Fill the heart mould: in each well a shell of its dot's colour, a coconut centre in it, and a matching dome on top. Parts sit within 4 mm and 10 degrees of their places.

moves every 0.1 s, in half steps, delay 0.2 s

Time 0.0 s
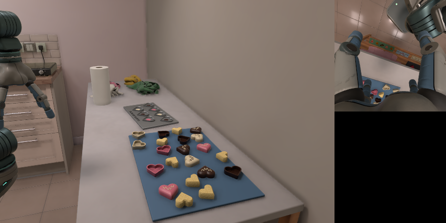C522 R380566413500600500511500599160t500407658i593500658m500593658r407500658e321540428

hold
R500494500
R500480500e500482500
R500464500e500464500
R500454500e500454500
R500452500e501456498
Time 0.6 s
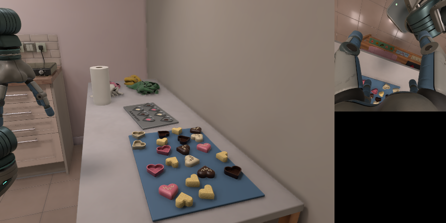C522 R380563413500600500511500599160t500407658i593500658m500593658r407500658e322538428

R500458500e500458500
R500472500e496464502
hold
hold
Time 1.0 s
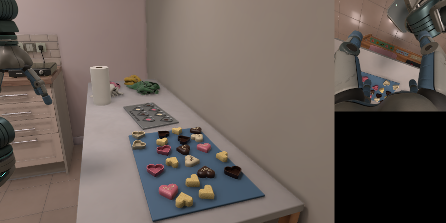C522 R380554413500600500510500599160t500407658i593500658m500593658r407500658e322529428

hold
hold
hold
B500500501
B500500507
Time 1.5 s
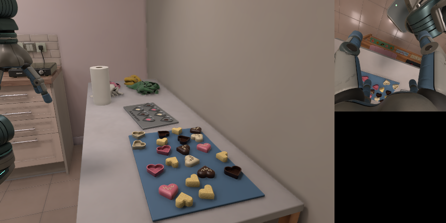C522 R380554413500600500510500599160t500407658i593500658m500593658r407500658e321527428

B500500518
B500500530
B500500539
B500500547
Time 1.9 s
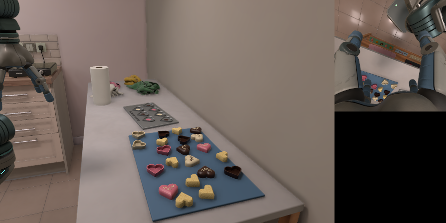C522 R381554416500600500507500600160t500407658i593500658m500593658r407500658e321527429

B500500555
B500500562
R499500502 B500500568
B500500573
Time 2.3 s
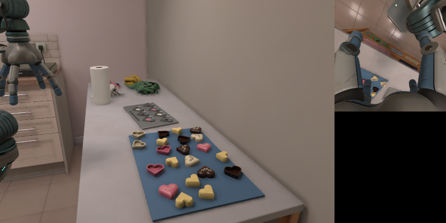C522 R380554431500600500492500600160t500407658i593500658m500593658r407500658e319527434

B500500577
B500500579
B500500580
B500500580
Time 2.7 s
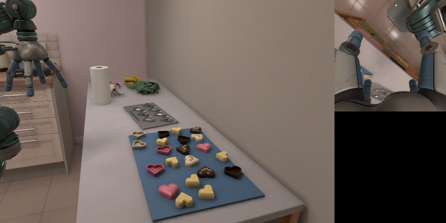C522 R374554452500600500470500595160t500407658i593500658m500593658r407500658e315527441

B500500578
B500500574
B500500569
B500500564
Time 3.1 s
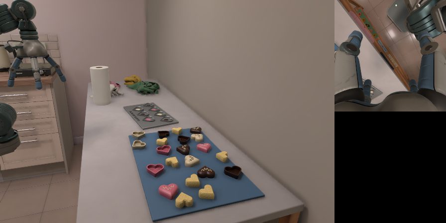C522 R365554470500600500451500587160t500407658i593500658m500593658r407500658e308527448

B500500557
B500500549
B500500540
B500500530
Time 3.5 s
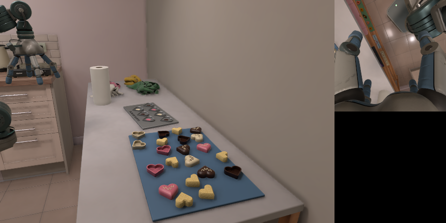C522 R353554485500600500435500576160t500407658i593500658m500593658r407500658e301527452

B500500520
R503500500 B500500510
B504500503
R501500498 B514500500
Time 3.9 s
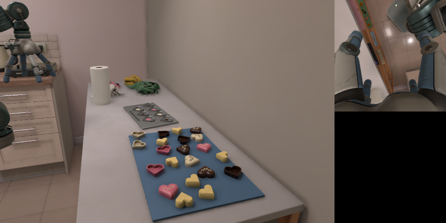C522 R346554492500600500427500569160t500407658i593500658m500593658r407500658e298527454

B527500499
B539500499
B549500500
B556500500
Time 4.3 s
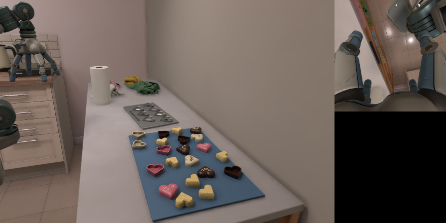C522 R351553497500600500427500568160t500407658i593500658m500593658r407500658e302527458

B561500500
R502500501 B562500500
B560500500
B554500500
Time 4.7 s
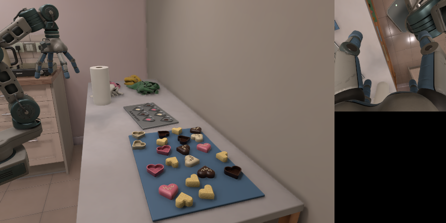C522 R368554516500600500427500568160t500407658i593500658m500593658r407500658e318527475

B546500500
B536500500
B524500500
hold
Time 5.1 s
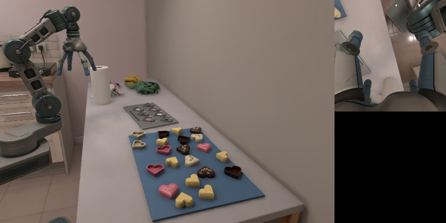C522 R384554532500600500427500568160t500407658i593500658m500593658r407500658e335527493

B501500494
B499500481
R503500500 B500500465
B500500451
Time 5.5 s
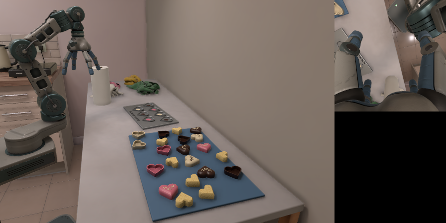C522 R387553534500600500428500569160t500407658i593500658m500593658r407500658e339527497

B500500441
B500500434
R501500498 B500500430
B500500428
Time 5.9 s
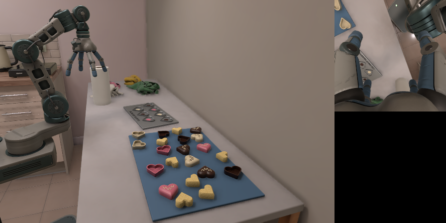C522 R398553524500600500439500579160t500407658i593500658m500593658r407500658e344527495

B500500429
B500500433
B500500441
B500500452
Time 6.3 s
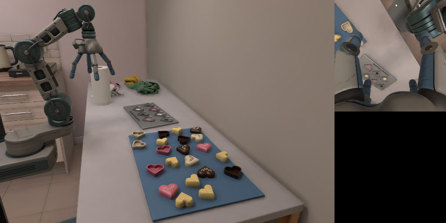C522 R410554506500600500458500591160t500407658i593500658m500593658r407500658e351527490

R499500502 B500500465
B500500480
B500500493
R499500502
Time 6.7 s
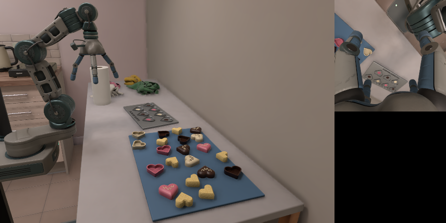C522 R415554494500600500470500596160t500407658i593500658m500593658r407500658e355527485

hold
hold
hold
R510506495501518498500t500508500i492500500m500492500r508500500
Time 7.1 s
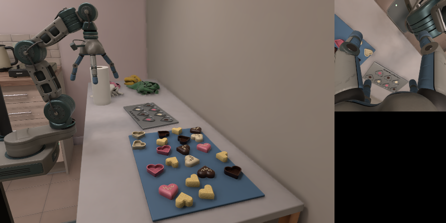C522 R415554494500600500471500596160t500407658i593500658m500593658r407500658e355527485

R522512490502536494500t500512500i488500500m500488500r512500500
R529514485504546493500t500511500i489500500m500489500r511500500
R530516483504552493500t500511499i490500499m500490499r510500499
R537520481505562491500t500511500i489500500m500489500r511500500
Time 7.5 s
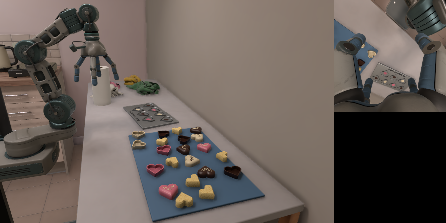C522 R417555493502600501483500598153t500414658i587500658m500587658r414500658e355527486

R542522481506570490500t500511500i489500500m500489500r511500500
R544522479508574491500t500512500i489500500m500489500r511500500
R543524477511576491500t500511500i489500500m500489500r511500500
R545524475511576491500t500511500i489500500m500489500r511500500
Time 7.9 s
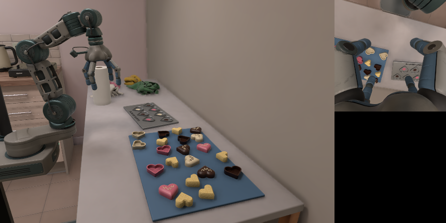C522 R425559490508600502526495596126t500428658i573500658m500573658r427500658e355527488

R543524477511574491500t500511500i489500500m500489500r511500500
R537520481511564491500t500505500i489500500m500489500r511500500
R531518485509552492500t500504500i495500500m500495500r505500500
R529514485508546494500t500501500i499500500m500499500r501500500
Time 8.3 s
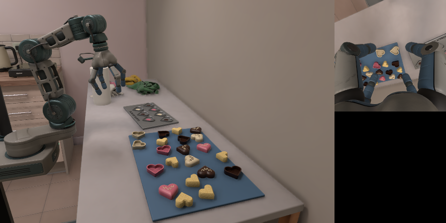C522 R436564484517598504576485563096t500444658i559500658m500559658r441500658e358526488

R526514488510542495500t500508499i491500499m500491499r509500499
R523514488510540495500t500502499i497500499m500497499r503500499
R521512484510538495500t500499500i499500500m500499500r501500500
R520510488510536495500e510502414
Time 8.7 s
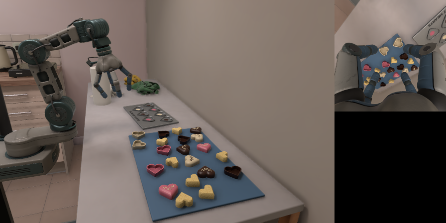C522 R442568482523597503591478534084t500449657i552500657m500552657r448500657e362526478

R525512489512542495500e499504421
R530516486516554493500e498502425
R537518481521564491500
R540520481523570488500
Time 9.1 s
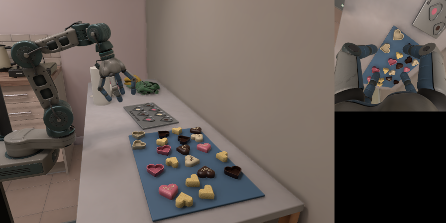C522 R447571479527596502596473502087t500447657i553500658m500553658r447500658e365526461

R541522482526572488500
R542524481527572489500
R544524479529572488500
R545524481529570488500
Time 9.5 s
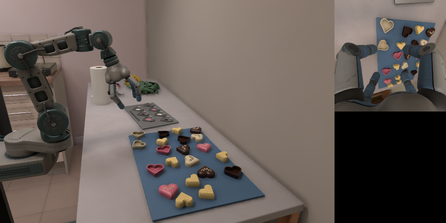C522 R456575474535594502581470450088t500446657i553500658m500553658r447500658e366526451

R542524481530570489500
R544526479532570487500
R544526479533570486500
R544526479533570486500
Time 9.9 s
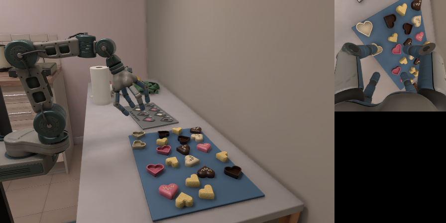C522 R465581470543590500543480412088t500446657i553500658m500553658r447500658e368525450

R544526479534568487500
R545526481536568486500
R544526479537566484500
R542524481537564484500
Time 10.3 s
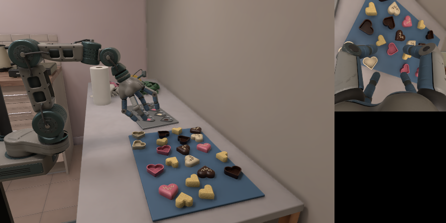C522 R474586465551586498493502400088t500446657i553500658m500553658r447500658e371525452

R538524483536560486500
R534520487532552487500e523500504
R527516489527542489500
R525514489523536491500
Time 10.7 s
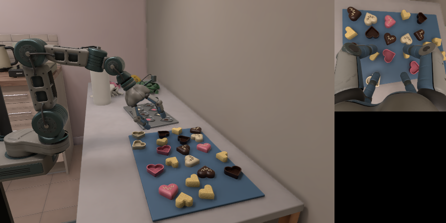C522 R482590461557582495455526414088t500446657i553500658m500553658r447500658e375524454

R519512490518528491500
hold
R501502498501504498500
R500498500
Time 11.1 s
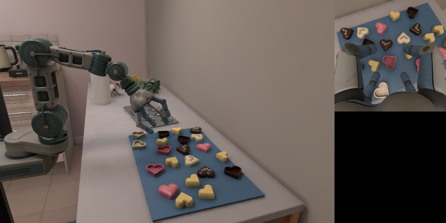C522 R488594458561579493436543436088t500446657i553500658m500553658r447500658e379524454

hold
R500500500500498500500
R496500502496490502500
R493500505490478502500
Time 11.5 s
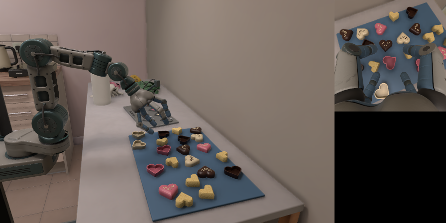C522 R488594458561579492436544437088t500446657i553500658m500553658r447500658e379524454

R489500509485464503500
R487500512479452503500t500496500i505500500m500505500r495500500
R483500514475442505500t500490500i511500500m500511500r489500500
R480502517473438504500i510500500m500510500r490500500
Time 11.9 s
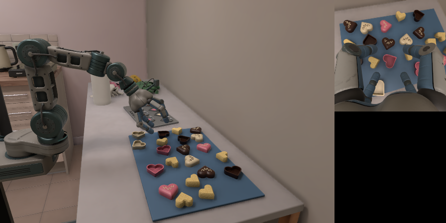C522 R487594460561579496446538425088t500446657i553500658m500553658r447500658e378524453

R480500517472436502500
R480500517473434501500
R480500517474434499500
R479502516474434499500
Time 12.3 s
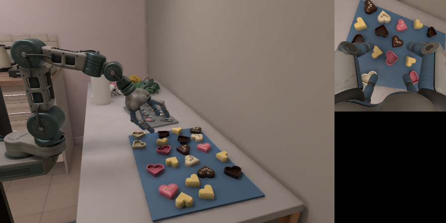C522 R482594464558581508489518402107t500437657i563500658m500563658r437500658e375524449

R479502516474434496500
R480502517474436496500
R480502517475436495500
R480504517477434493500
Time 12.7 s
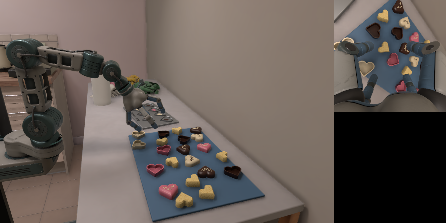C522 R478594467553583519536498407108t500437657i563500658m500563658r437500658e374524446

R477508517475434492500
R476510516477434491500e504500483
R477514517478434492500
R479518516479434490500
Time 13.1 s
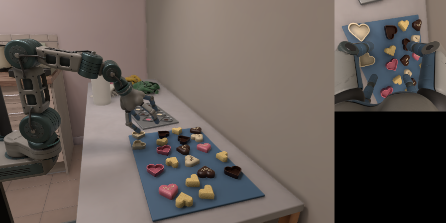C522 R473596471546585527574481435108t500437657i563500658m500563658r437500658e374524444

R479526516481438489500
R480534514482446490500
R485540508488462492500
R493542505494476498500
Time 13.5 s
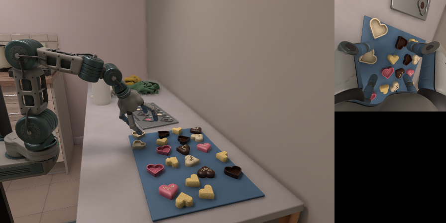C522 R468600475538586534592468478108t500437657i563500658m500563658r437500658e376524441

R497528503498490499500
R499512502
R497502500500500500500
hold
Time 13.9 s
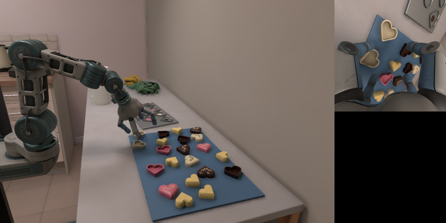C522 R467607476535587536593465494108t500437657i563500658m500563658r437500658e379524441

hold
hold
R501508498
R503514500
R503512500
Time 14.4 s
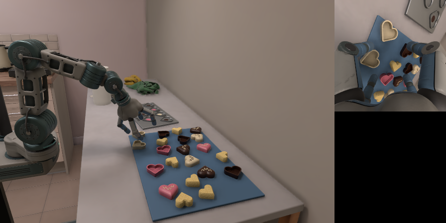C522 R467607476535587536593465494108t500437657i563500658m500563658r437500658e379524441

R500504500
hold
hold
hold
hold
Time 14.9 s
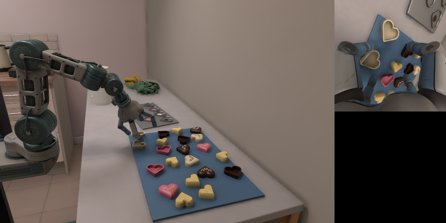C522 R467609476535587536593465494108t500437657i563500658m500563658r437500658e380525441

hold
hold
R500502500
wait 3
R499500502498498499500
hold
hold
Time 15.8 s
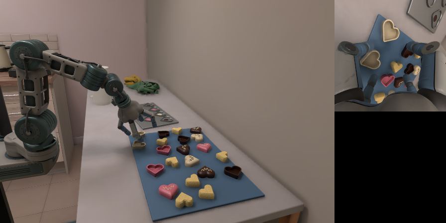C522 R467609476535587536593465494108t500437657i563500658m500563658r437500658e380525441

hold
R511508499500500503500
R520518498
R523532498
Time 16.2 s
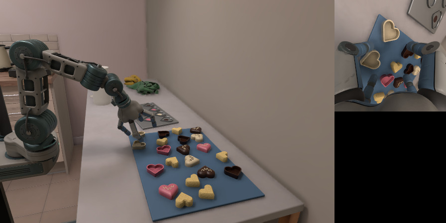C522 R467610476535587535593464495108t500437657i563500658m500563658r437500658e380525441

R516540500500502500500
R507538501
R503528500
R500514500
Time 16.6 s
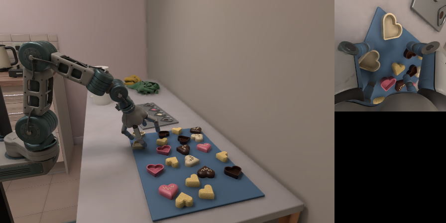C522 R471616476534587535594466494108t500437657i563500658m500563658r437500658e386526442

hold
R500502500
Rt500501500i499500500m500499500r501500500
Rt500504500i494500500m500494500r506500500
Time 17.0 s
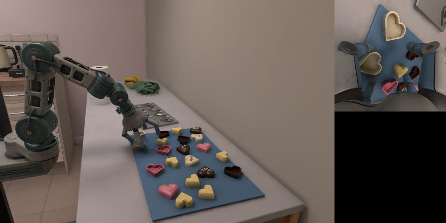C522 R471619476534587535594465494108t500437657i563500658m500563658r437500658e388526442

Rt500505500i496500500m500496500r504500500
Rt500505500i495500500m500495500r505500500
Rt500501500i499500500m500499500r501500500
Rt500504500i493500500m500493500r507500500
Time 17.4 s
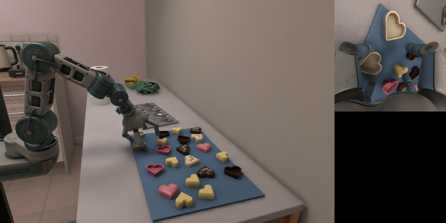C522 R471619476534587535594465494100t500441657i560500658m500560658r440500658e388526442

Rt500503500i497500500m500497500r503500500
Rt500504500i495500500m500495500r505500500
Rt500504499i495500499m500495499r506500499
Rt500506499i494500499m500494499r508500499
Rr507500499
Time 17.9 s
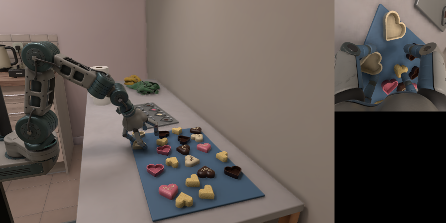C522 R471619476534587535594465494093t500443658i555500658m500555658r443500658e388526442

Rt500503500i499500500m500499500r505500499
Rt500502500i502500500m500502500r504500499
Rr503500499
Rt500502500i503500500m500503500r503500500
